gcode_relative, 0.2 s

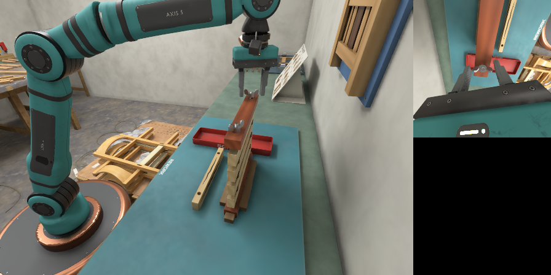R 797 274 1058, 0 0 -100, -92 -38 0, 51. Camera 889 -302 1270, -33 78 -54, 93 36 -4

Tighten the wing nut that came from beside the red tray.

G91 G1 X-0.3 Y0.9 Z-0.6 A0.1 B0.0 C23.6 S50.6
